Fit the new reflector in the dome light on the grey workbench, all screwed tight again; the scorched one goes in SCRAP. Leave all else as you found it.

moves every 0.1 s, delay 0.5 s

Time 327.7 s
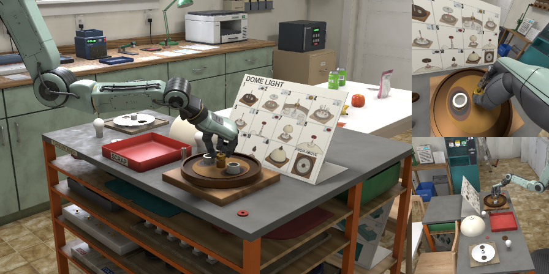C518 R511624599494594533598500519012t520535648i521577649m508554576r486552568e401567582

R502499500500478500500t499510497i501491498
R502499500500485501500t500504499i501496499
R501499500500493501500t500499500i500501500
hold
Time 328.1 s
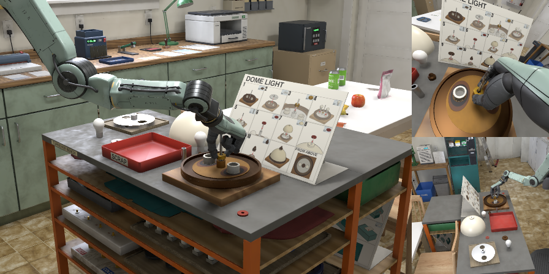C518 R512625599481594528584500555012t520534648i521577649m508554576r486552568e418558577

Rt500499500
Ri500501500
Rt500497500i500502500
Rt499494500i499505500m500499503r500499503
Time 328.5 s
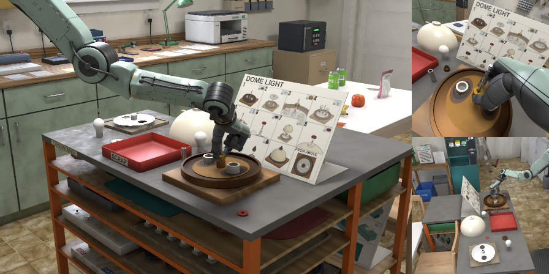C518 R512624599474594523565500576013t521534648i521577650m508554576r486552568e429549575

Rt499495500i499505500m500499508r500499506
Rm500499510r500499506
R500500500500501500500m500499509r501499506
R499500500500509500500m500499504r501499505
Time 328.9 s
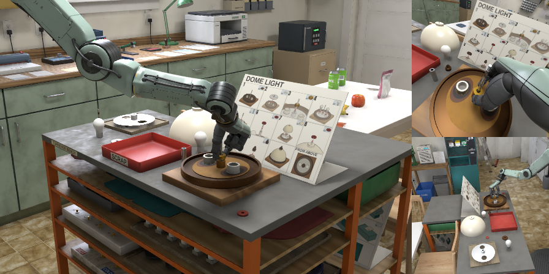C518 R512624599474594522565500576016t521531648i521580650m508554576r486552568e429549575

R498500500500518500500m500500503r501498505
R497500500500523500500m500501502
R498500499500526499500r500499502
R498500499500528499500m500501502
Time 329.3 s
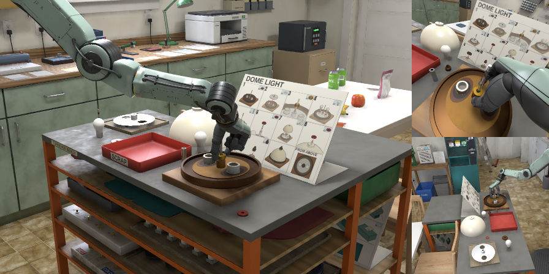C518 R512624599474594523567500574022t520527648i520585650m508552586r486550575e429549575

R498500499500529500500
R498501500500529500500
R497501500500529500500
R497500500500528500500
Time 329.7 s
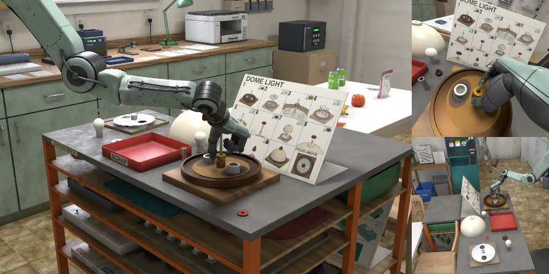C518 R512624598483594529587500550022t520527648i520585650m508552588r487549579e414560578

R498500500500526499500
R499500500499524499500
R499501501499523500500
R498501501500524500500
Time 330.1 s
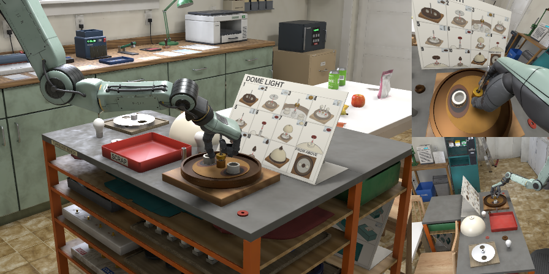C518 R511624598499594535600501502023t520527648i520585650m508553590r487549579e398568583

R498500501500524500500
R498500502499523500500
R499500502499523500500
R499501502500524500500
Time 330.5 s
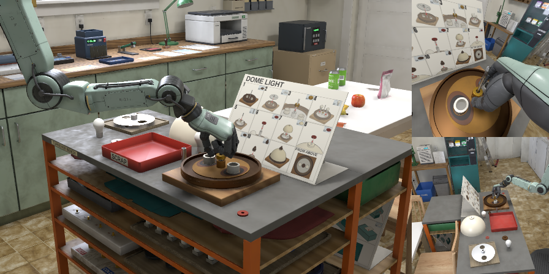C518 R511624598512594532594500465023t520527648i520585650m508553590r487549579e389571587

R499501502500526501500
R499501502499527501500
R499501502499528501500
R499501502500529501500
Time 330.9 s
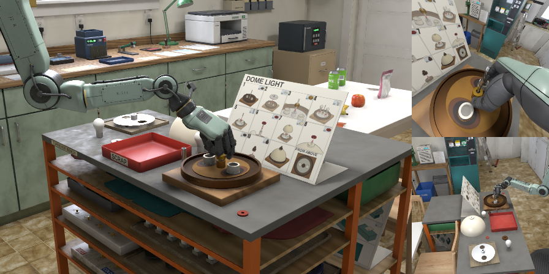C518 R511624598523594526575500433023t520527648i520585650m508553590r487549579e386572590

R500500502500529501500
R500500503499529501500
R500500503499529501500
R500500503500529502500
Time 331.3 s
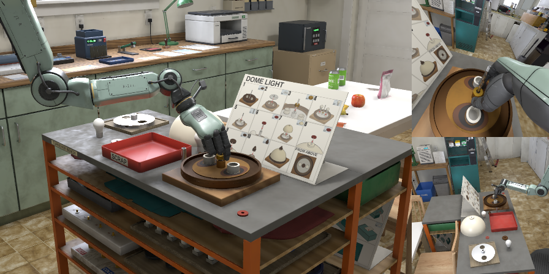C518 R510624598531594516545500411023t520527648i520585650m508553590r487549579e391570594

R500500503500529502500i500501500
R500500503500528501500t499503500i500497500
R500500502501526501500t500507500i501494500
R500500502501522502500t500510500i501490500
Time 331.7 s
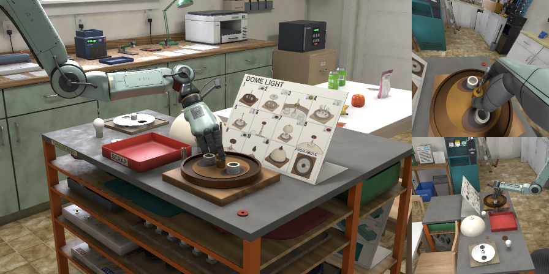C518 R510624599536593499496500400023t520527648i520585650m508553590r487549579e404565601

R500500501500512502500t500501500i500499500
R500499500t500503499i500497499m500500498r500500499
Rt501508498i501494498m500499496r500500496
R499500499501498500500t501513497i501489497
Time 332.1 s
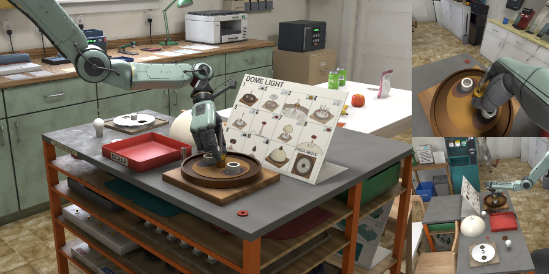C518 R510624599533593486460501408019t519530648i520583650m508553590r487549579e421554608

R499500499500489500500m500500496r500500496
R499499498500480500500t501513497i501490498m500500496r500500497
R499499497500476500500m500500496r500500497
R499500497500473500500i502489498m500500496r500500497
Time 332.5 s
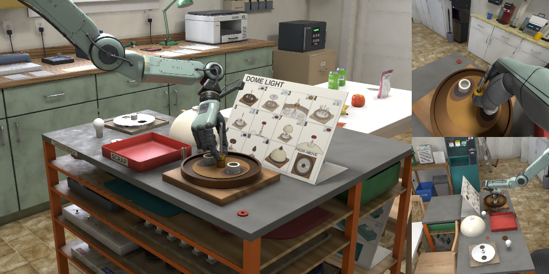C518 R510624599530594483451500413012t519533648i521577649m508552587r487549577e427549610

R500500497500471500500m500500496r500501497
R500500497500470499500t501513496m500500496r500501497
R500500497500470499500
R500500497500471499500i501490497m500501497r500501497
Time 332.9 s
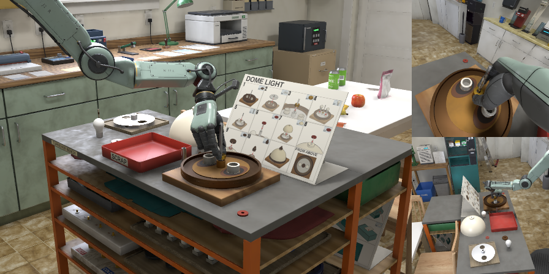C518 R510624599533594493479500402011t520534648i521576649m508552582r487549573e415558606

R501500497500471499500
R501499497500471499500
R501499498500471499500t500513497m500501499r499501499
R502500498500472499500
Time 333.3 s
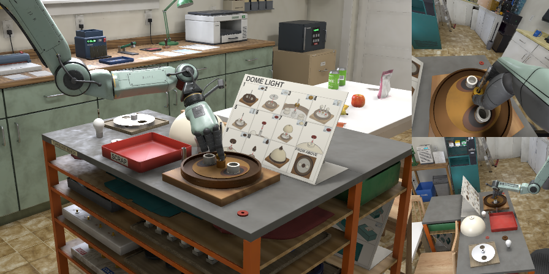C518 R510624599533594507519500402011t520534648i521576650m509552578r487550570e400567599

R502499498501474499500
R501499498501475499500
R502499498501475499500
R502499499501476499500
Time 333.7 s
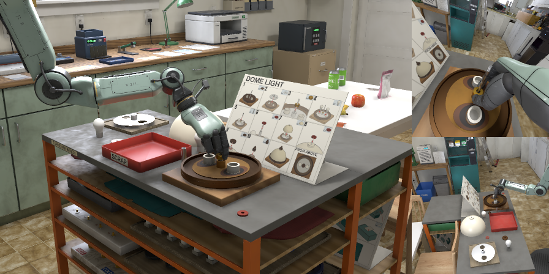C518 R511624598525594521564500423012t521534648i521576649m509554576r486551567e389571593

R502499499500477499500
R502499499500476500500
R503499499501476500500
R503499499501476500500
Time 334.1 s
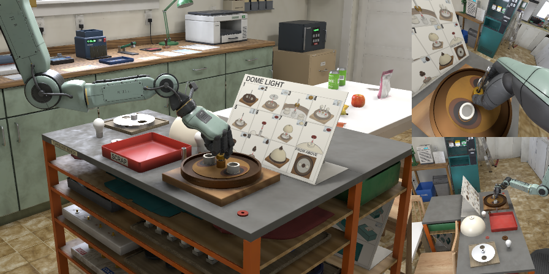C518 R511624598516594530588500453012t521535648i521577649m509554576r486551567e387572589

R503499499500474500500
R503499500500472500500t499512497i502489497
R503499500501472500500
R503499500501471500500
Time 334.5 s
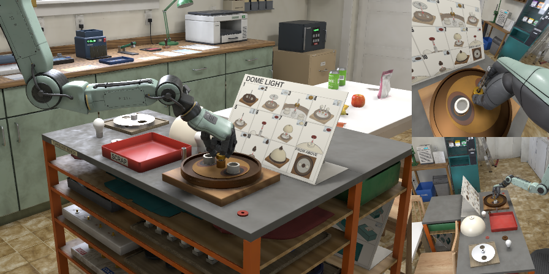C518 R511624598506594533599500483012t521535648i521577649m509554576r486551567e391570586

R503499501500471501500
R503499501500471501500
R502499501501473500500
R502499501501475500500
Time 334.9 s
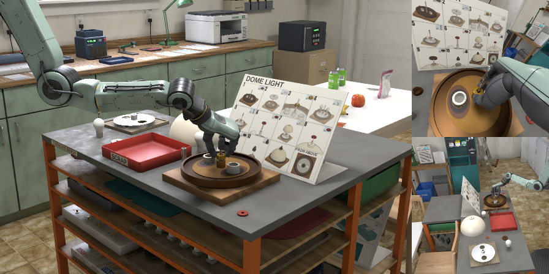C518 R511624598492594533597500524012t520535648i521577650m509554576r486551567e403566581

R502499501500481501500t500506499i501494499
R501499501500491501500t499500500i500499500
R500499500500497500500t500499500i500501500
hold
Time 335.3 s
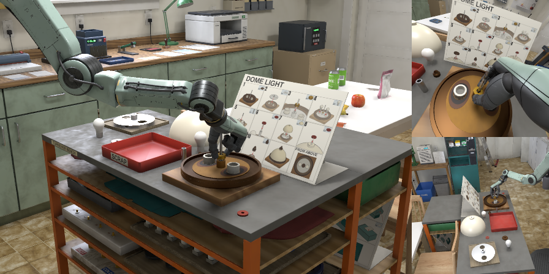C518 R512624599478594526575499566012t520535648i521577650m509554576r486551567e420556577

Rt500499500i500501500
Ri500501500
Rt500495500i499505500m500500501r500500501
Ri499506500m500499506r500498506
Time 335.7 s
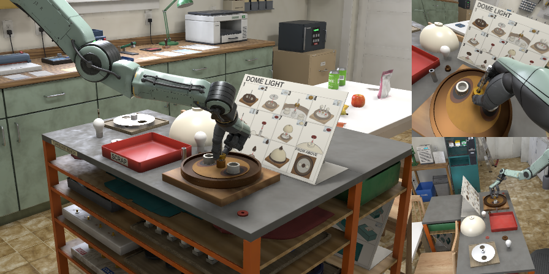C518 R512624599474594522565500576014t520533649i521578650m509554576r486551567e429549575

Rm500499507r501497508
Rm499500507r501497508
R500500500500506500500m499500507r500499506
R500500500500516500500m500499506r500500504
R498501499500522500500r500500503
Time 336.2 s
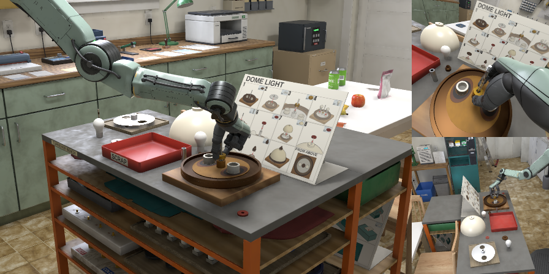C518 R512624599474594522565500576021t520529649i520584650m509553579r486550570e429549575

R497500499500526500500m500500502r500500502
R497500499500529499500m500500502
R498501500500529499500
R498501500500529500500
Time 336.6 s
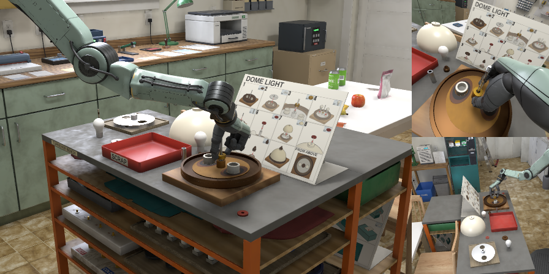C518 R512624599477594525574500568022t520528649i520585650m508553587r486548578e424554576

R498500500500528500500
R498500500500528500500
R498500500500526500500
R498501500499525499500
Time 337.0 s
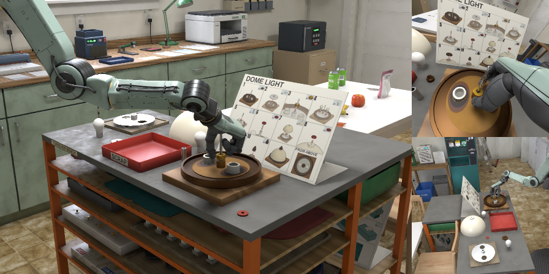C518 R512624598491594533597500526022t520528649i520585650m508552589r486548580e406565580

R498501501499524499500
R498501501500523500500
R498500501500523500500
R498501501499523500500
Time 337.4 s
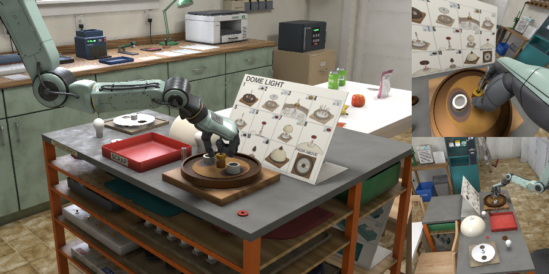C518 R511624598505594534599500484022t520528649i520585650m508552590r486548580e393570585

R499500501499523500500
R499500502500524501500
R499501502500526501500
R499501502499527500500
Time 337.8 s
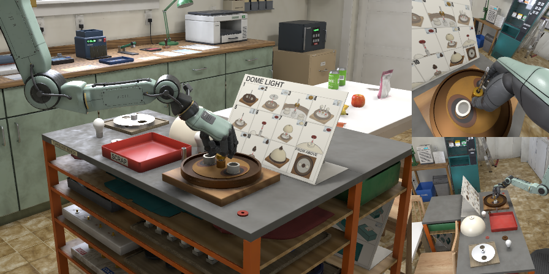C518 R511624598518594530587500450022t520528649i520585650m508552590r486548580e387572588

R499500502499528500500
R499500503500529501500
R499501503500529501500
R500501503500529501500
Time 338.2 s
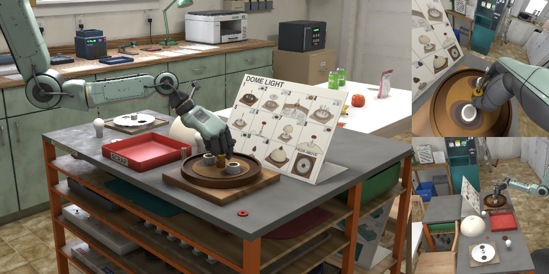C518 R511624598526594523565500424022t520528649i520585650m508552590r486548580e388571592

R500500503500529502500
R500500503500529502500
R500500502500529502500
R500500502500528502500
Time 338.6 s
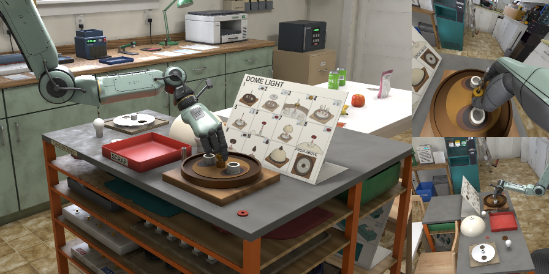C518 R510624599535593508521500402022t520528649i520585650m508552590r486548580e396568597

R500500503500526501500
R500500503500523501500t500501500i500499500
R500500501500514502500t500504500i500496500
R500499500t500508500i501492500
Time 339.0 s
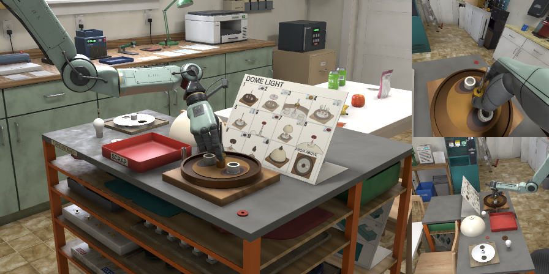C518 R510624599535593494482500402022t520528649i520585650m508552590r486548580e412560605

R499499500501501501500t500510500i501490500
Rt500502500i500498500
Rt500505499i500496499m500500498r500501498
Rt501510497i501492497m500499496r500500496
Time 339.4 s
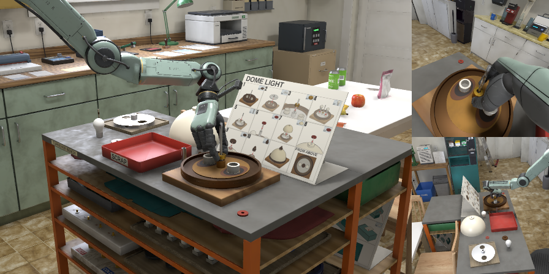C518 R510624599530594482451500413019t520530649i520583650m508552590r486548580e426549610

Rt501513496i502489496
R500500499500499500500t501515496i502488497m500500496r500500496
R500500499500491500500m500500496r500500497
R499499498500481500500t501514497m500500496r500500497
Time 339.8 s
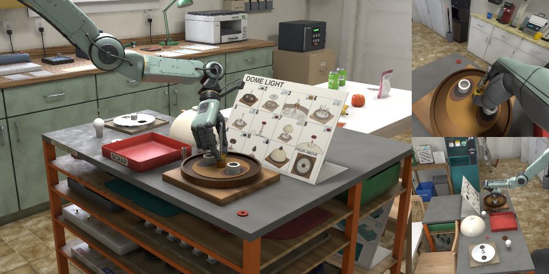C518 R510624599530594483450500413013t520533649i521578650m508552589r486548579e427549610

R499499497500476499500m500500496r500501497
R499500497500473499500m500500496r500501497
R500500497500471499500
R500500497499471499500m500500497r500501497
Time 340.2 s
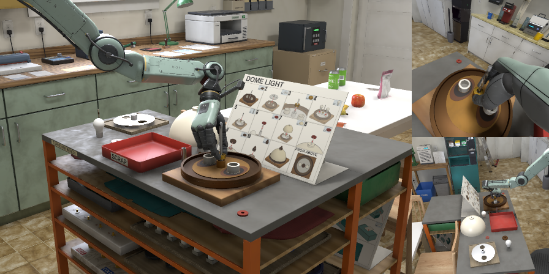C518 R510624599531594486459500409010t519535648i521577650m508552583r486549574e424551609

R500500497499470499500
R501500497500470499500m500501498r500501498
R501500497500471499500r500501498
R501500497500471499500
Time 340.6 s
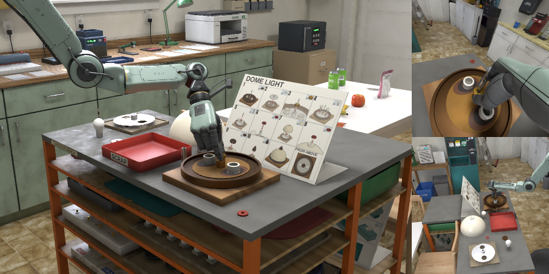C518 R510624599534594499494501400011t520535649i521577650m508552579r486549571e408563603

R502500497500471499500m500502499r500501499
R502500497500472499500
R502500498500473499500
R502500498501475499500
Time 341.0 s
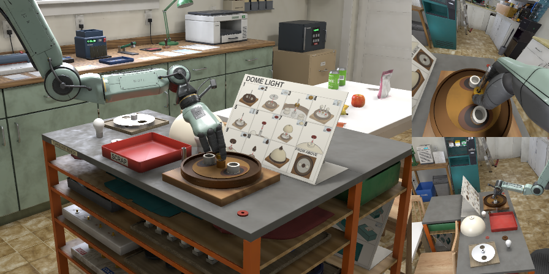C518 R510624599530594515544500410011t520535649i521577650m508553577r486551568e394569596

R502500498501476500500
R503500498500476500500
R503500499500476499500
R502500499501477499500
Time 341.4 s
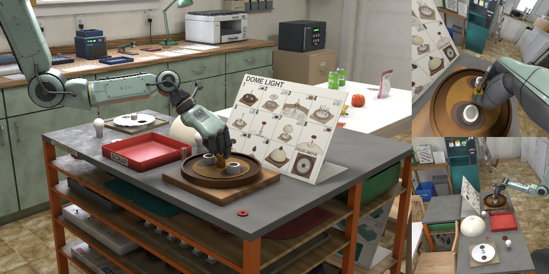C518 R511624598522594526577500436012t520535649i521577650m509554576r486552567e387572591

R503500499501476500500
R503500499500475500500
R503500500500475500500
R503500500500473500500
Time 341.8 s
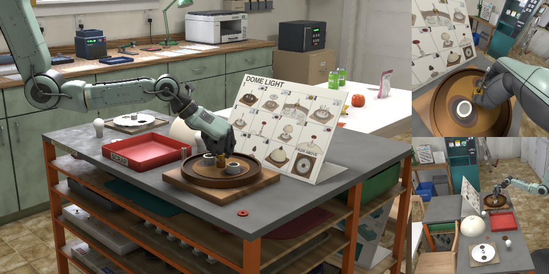C518 R511624598512594531593500464012t520535649i521577650m509554576r486552567e388571587

R503500500501472500500
R503500500501471500500
R503500501500470500500
R503500501500471500500
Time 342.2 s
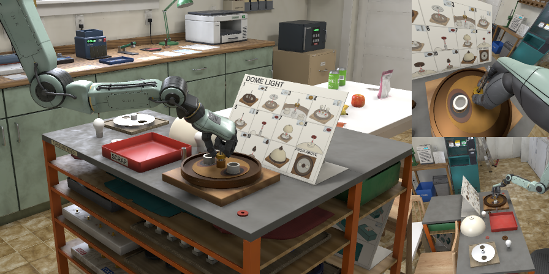C518 R511624598498594533600500506012t520535649i521577650m509554576r486552567e396569584

R502500501500473501500
R502500501500475501500
R502500501500479500500
R501500501500489500500
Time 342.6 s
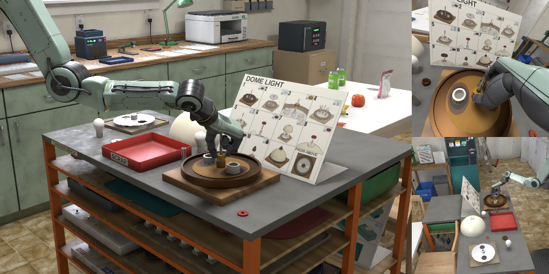C518 R512624599484594529587500549012t520535649i521577650m509554576r486552567e411562579

hold
R500500500500499500500
hold
hold
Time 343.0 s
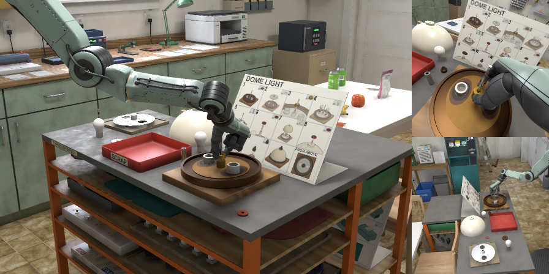C518 R512624599475594523567500574012t520535649i521577650m509554576r486552567e427551575

R501500500
R500498500
R500495500
R500494500
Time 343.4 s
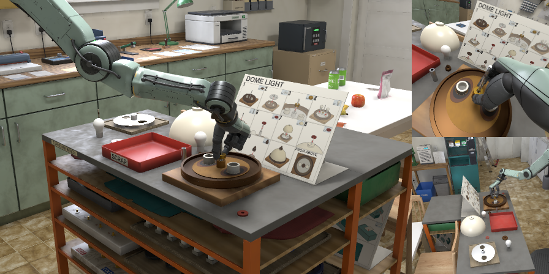C518 R512624599474594522565500576012t520535649i521577650m509554576r486552567e429549575

R500495500
hold
hold
R501497501
R501484501
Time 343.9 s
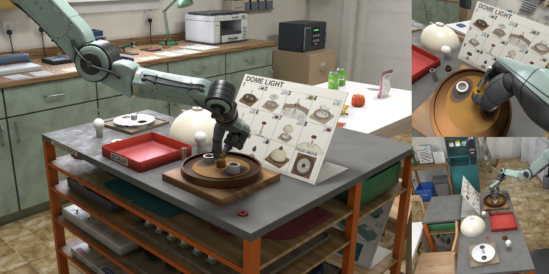C518 R512622599474594522565500576012t520535649i521577650m509554576r486552567e428550575

R500470500
R499458500
R499451500
R500448499501500501500
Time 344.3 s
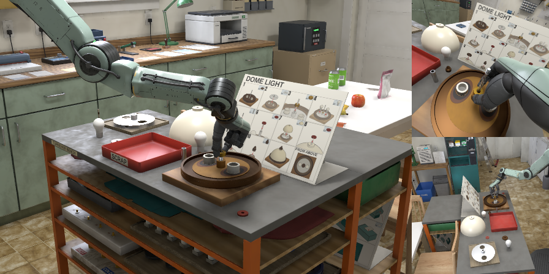C518 R512622599474594522565500576012t520535649i521577650m508554576r486552567e428550575

R501451498501501501500
R504465493500505501500
R507482488500510501500
R508497486501515501500
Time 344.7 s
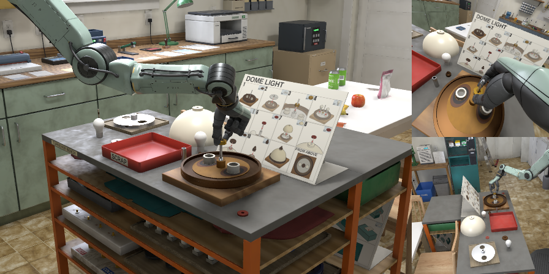C518 R512607599475594522565500576012t519535649i521577650m508554576r486552567e426552576

R508509485501517501500
R509517484500518500500
R510521483500518500500
R510522483500518500500
